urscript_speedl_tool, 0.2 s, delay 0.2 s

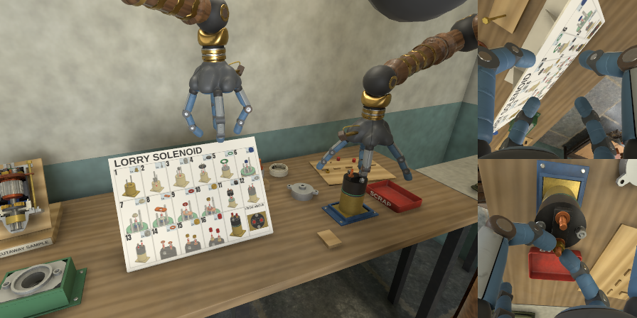R 377 419 757, 0 100 0, 33 0 95, 14, tips 0 -16 163, 128 0 171, 0 17 163, -128 0 171. L -63 249 713, 0 100 0, 99 0 16, 83, tips 0 51 179, 52 0 179, 0 -51 178, -52 0 179. Base. Camera 569, -1 43 90, 100 3 0

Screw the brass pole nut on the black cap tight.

speedl(in_tool([-0.002, 0.001, 0.001, -0.02, -0.01, -1.99]), a=5) # right
rq_move(232) # right
set_thumb([0.000, 0.000, 0.000]) # right
set_index([0.000, 0.000, 0.000]) # right
set_middle([0.000, 0.000, 0.000]) # right
set_ring([0.000, 0.000, 0.000]) # right
speedl(in_tool([0.000, 0.000, 0.000, 0.00, 0.00, 0.00]), a=5) # left
rq_move(146) # left
set_thumb([0.000, 0.000, 0.000]) # left
set_index([0.000, 0.000, 0.000]) # left
set_middle([0.000, 0.000, 0.000]) # left
set_ring([0.000, 0.000, 0.000]) # left
set_base([0.000, 0.000, 0.00])
